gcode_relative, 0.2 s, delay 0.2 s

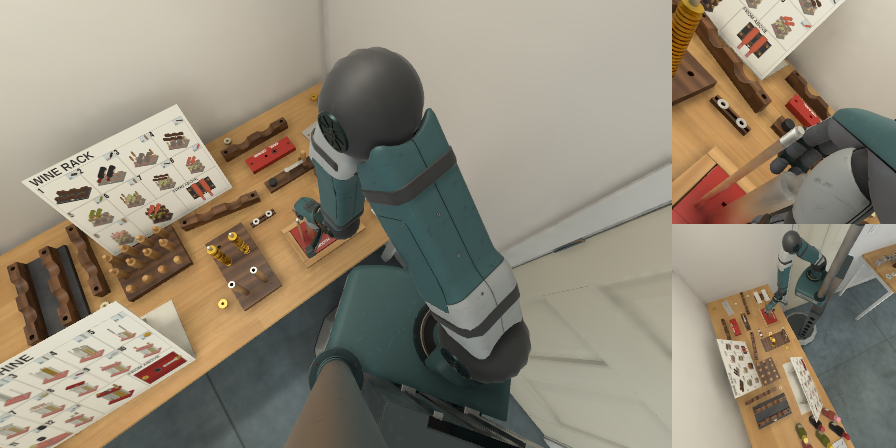R 266 357 138, 2 1 -100, 52 85 2, 38, tips 15 20 125, 24 74 125, 6 73 125. Base. Head 18 69. Camera -7 190 924, 34 11 -93, 31 -95 0

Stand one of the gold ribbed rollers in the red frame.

G91 G1 X-0.5 Y-0.8 Z21.2 A0.0 B0.0 C0.0 S38.6
